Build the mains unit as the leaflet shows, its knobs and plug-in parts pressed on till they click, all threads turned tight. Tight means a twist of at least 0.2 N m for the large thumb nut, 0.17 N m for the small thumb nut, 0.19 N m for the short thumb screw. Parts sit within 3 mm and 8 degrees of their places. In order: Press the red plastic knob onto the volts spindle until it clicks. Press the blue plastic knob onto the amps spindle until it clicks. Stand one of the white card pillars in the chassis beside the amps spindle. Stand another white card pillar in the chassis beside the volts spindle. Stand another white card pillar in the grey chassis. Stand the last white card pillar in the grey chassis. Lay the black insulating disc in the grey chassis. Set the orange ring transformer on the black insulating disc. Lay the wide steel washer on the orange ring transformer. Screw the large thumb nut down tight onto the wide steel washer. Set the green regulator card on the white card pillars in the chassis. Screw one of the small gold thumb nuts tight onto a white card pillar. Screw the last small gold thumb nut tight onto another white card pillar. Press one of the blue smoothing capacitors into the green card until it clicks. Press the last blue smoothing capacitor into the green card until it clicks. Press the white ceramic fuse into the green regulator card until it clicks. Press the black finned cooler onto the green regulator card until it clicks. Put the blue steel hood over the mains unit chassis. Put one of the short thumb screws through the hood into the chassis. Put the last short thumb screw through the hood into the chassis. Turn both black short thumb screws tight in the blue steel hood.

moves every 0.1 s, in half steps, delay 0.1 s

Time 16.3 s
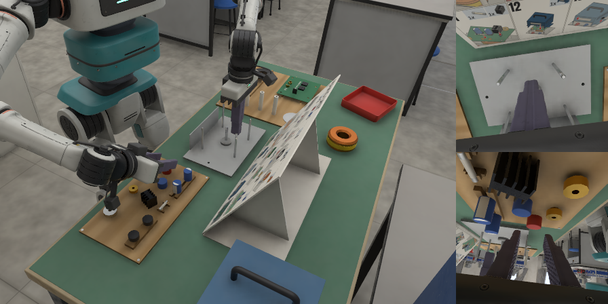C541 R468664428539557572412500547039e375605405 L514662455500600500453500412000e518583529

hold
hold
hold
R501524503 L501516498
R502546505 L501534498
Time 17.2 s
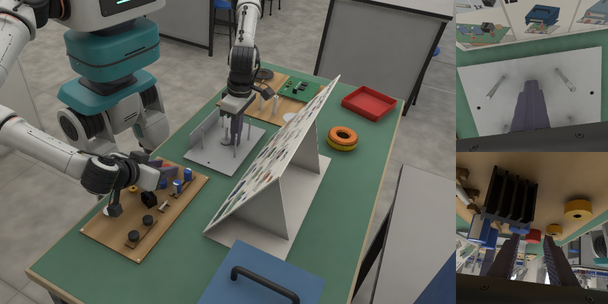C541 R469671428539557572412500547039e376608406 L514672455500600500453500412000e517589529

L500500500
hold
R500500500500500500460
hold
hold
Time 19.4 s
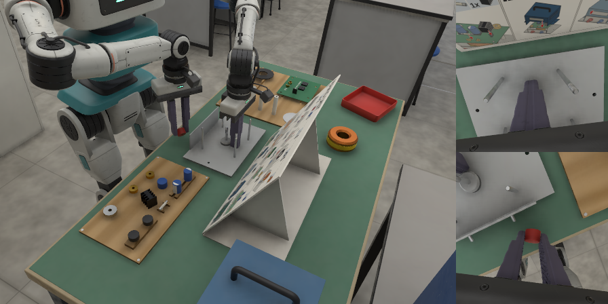C541 R474667464505600492415500448024e419590412 L514673455501600500452500412000e517589528

R537496574457440458500 L500538500
R541500567465446459500 L500540500
R546504551474454463500
R545512523486472477500
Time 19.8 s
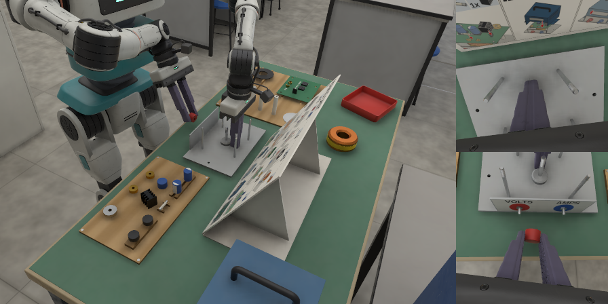C541 R482667480542586472445500416024e437587426 L514673455500600500452500412000e517589528

R538518496496490490500
R526514489501498498500
hold
hold
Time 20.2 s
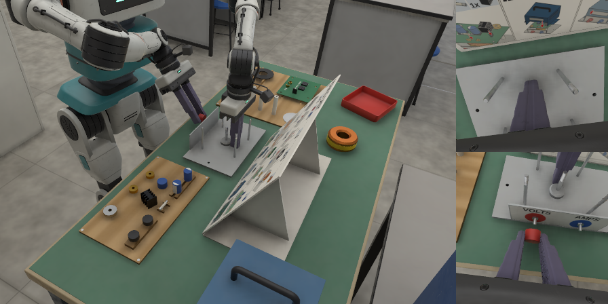C541 R488669481551581472452500412024e441588430 L514673455501600500452500412000e517589528

hold
hold
R504502495
R505504493
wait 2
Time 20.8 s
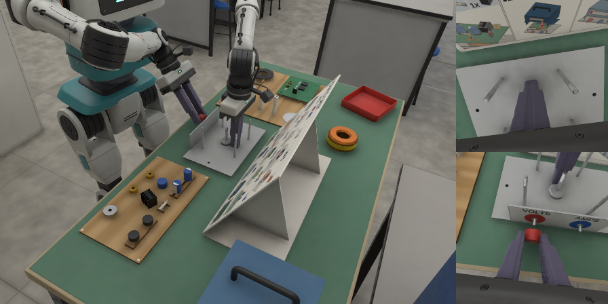C541 R488669481551581472452500412024e440588430 L514673455501600500452500412000e517590528

hold
R509502495
R511502494
R512502492
R512502492
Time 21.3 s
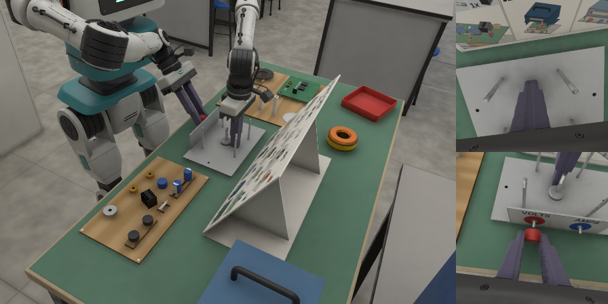C541 R489669480551582472452500412024e440588429 L514673455501600500452500412000e517589528

R513502490
R513502490
hold
hold
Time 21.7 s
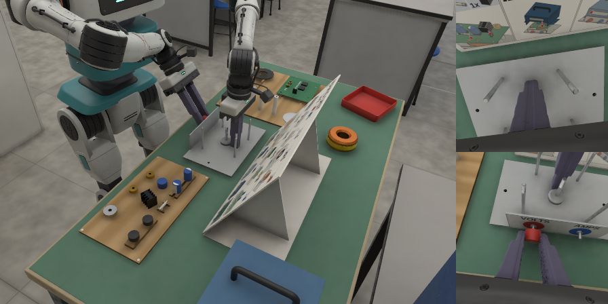C541 R491669479551582473452500412024e440587429 L514673455501600500452500412000e517589528

R503502497
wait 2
R509502493 L497540501
R518502488 L495540502
R522502488 L489540506
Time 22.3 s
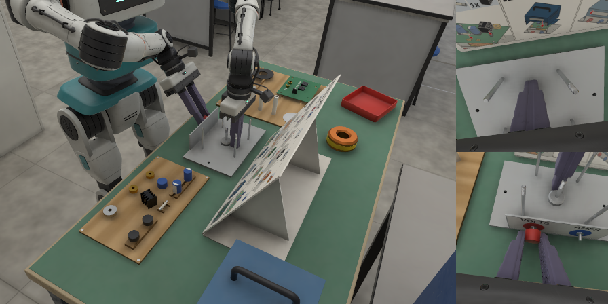C541 R492669479551582473452500412024e440587429 L514673455501600500452500412000e517589528

R526500485 L484540508
R534500480 L476540512
R543500475 L470542516
R541500474 L470542516
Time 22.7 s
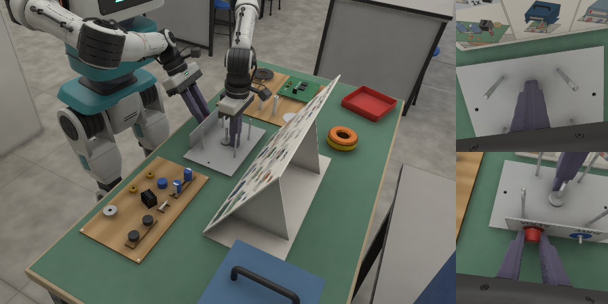C541 R493669478549583474453500412024e439587428 L514673455503600498453500412000e518589529

R538500477 L472540516
R524500484 L478534512
R513500490 L486526507
R502500494 L494514504
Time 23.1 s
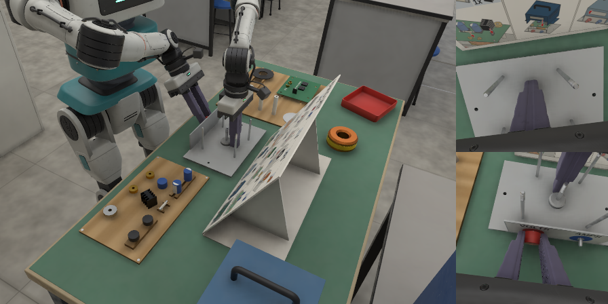C541 R494669478549583474453501412024e439587428 L514673455503600498453500412000e518589529

R494500500 L500504500e494498489
R493500501e506496507 L502502501
hold
L502500501
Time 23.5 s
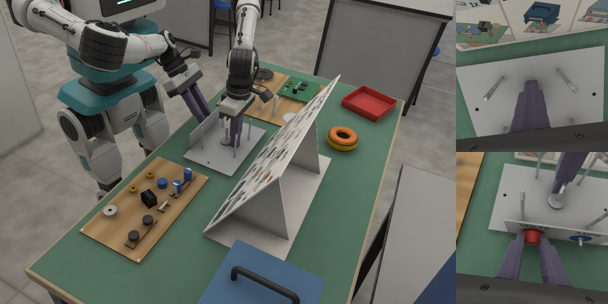C541 R494669478551582473453501412024e440587429 L514673455501600500452500412000e517588528

hold
R500500500500500500500
hold
hold
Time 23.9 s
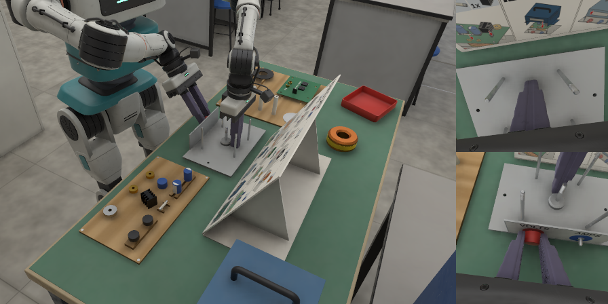C541 R494669478551582473453501412024e439586429 L514673455501600500452500412000e517588528

hold
hold
hold
hold
hold
R500500500500500500516
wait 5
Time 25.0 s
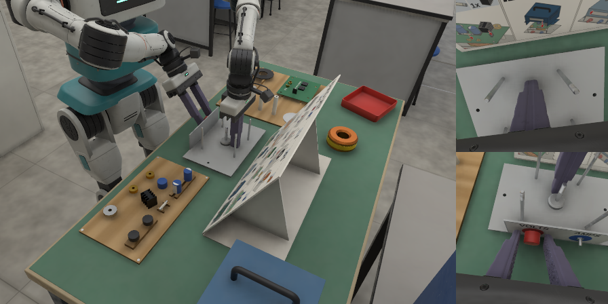C541 R494669478551582473453501412040e439586429 L514673455501600500452500412000e517588528

hold
R485484500501504503500
R461460499503510508500
R436458476514526523500
R416478441529548540500
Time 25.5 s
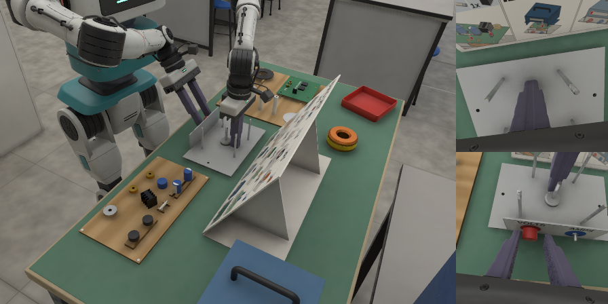C541 R490665478548583473450501414040e439584428 L514673455501600500452500412000e517588528

R413496418541562547500
R419504412551566545500
R435504412556566538500
R452502411558564533500
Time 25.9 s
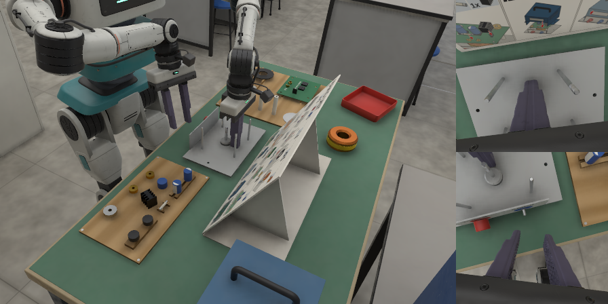C541 R472662462510599488419501442040e419583412 L514673455501600500452500412000e517588528

R471498408561564525500
R489496407565566516500
R499494404566566508500
R506492401565564499500
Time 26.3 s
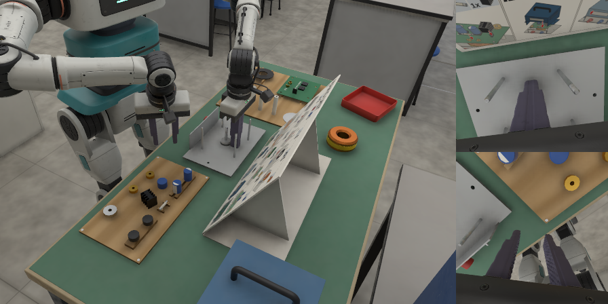C541 R465662442497594534401501488040e394590403 L514673455501600500452500412000e517588529

R512492399562562491500
R515492400559560483500
R513506423546548484500
R508528456524528490500
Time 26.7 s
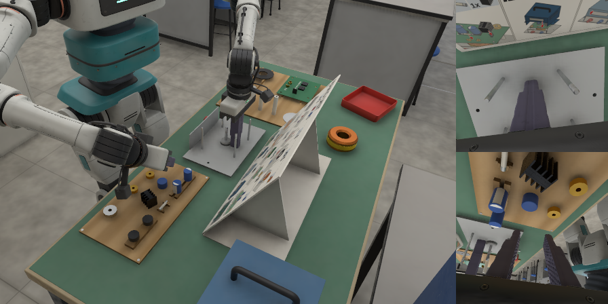C541 R467660421527567569406501535040e382599403 L514673455501600500452500412000e517588529

R504530484508512497500
R503514497
R502502501500500500500
R500500500
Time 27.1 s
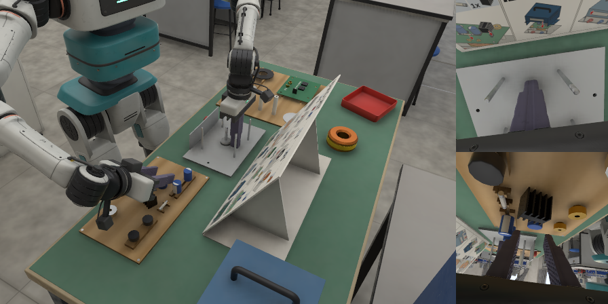C541 R468664414539557572412500548040e381604404 L514673455501600500452500412000e517588528

hold
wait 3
R499498502
R498498504
hold
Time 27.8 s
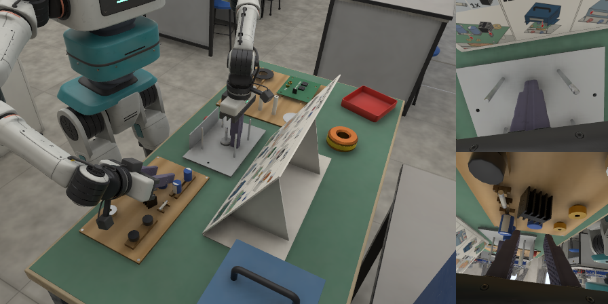C541 R468664415539557572412500547040e380604404 L514673455501600500452500412000e517588528

hold
hold
R500526500
R499546502
R499536502
